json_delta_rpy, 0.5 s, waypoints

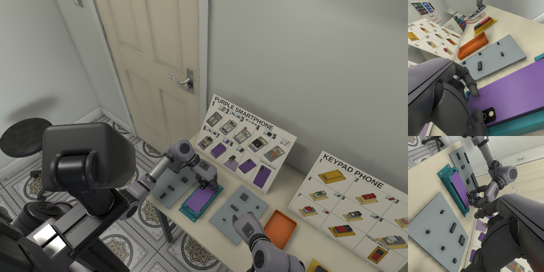R 482 -162 142, 57 3 -82, 8 99 8, 72, tips 15 -13 123, 26 105 125, 5 44 74, -11 40 66, -27 38 59. L 561 81 32, 0 -20 -98, -20 96 -20, 10, tips 16 -29 108, 22 -64 110, 5 -44 74, -11 -40 66, -27 -37 60. Base. Camera 131 -240 1021, 50 41 -76, 64 -77 1

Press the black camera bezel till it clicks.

{"right": {"position": {"x": 0.0, "y": -0.1, "z": 0.0}, "grip": 0.74, "thumb": {"thumb_x": 0.7, "thumb_y": 0.8, "thumb_z": -0.5}, "index": {"index_x": 0.0, "index_y": -0.3, "index_z": -0.1}, "middle": {"middle_x": 0.0, "middle_y": -0.1, "middle_z": -0.2}, "ring": {"ring_x": -0.2, "ring_y": 0.1, "ring_z": -0.3}, "little": {"little_x": 0.0, "little_y": 0.0, "little_z": 0.1}}, "left": {"position": {"x": -0.8, "y": 0.2, "z": -8.1}, "thumb": {"thumb_x": -1.2, "thumb_y": 1.0, "thumb_z": 0.9}, "index": {"index_x": -0.4, "index_y": -0.1, "index_z": 0.0}, "middle": {"middle_x": 0.0, "middle_y": 0.0, "middle_z": 0.1}, "ring": {"ring_x": 0.0, "ring_y": 0.0, "ring_z": 0.1}, "little": {"little_x": 0.0, "little_y": 0.0, "little_z": 0.1}}}
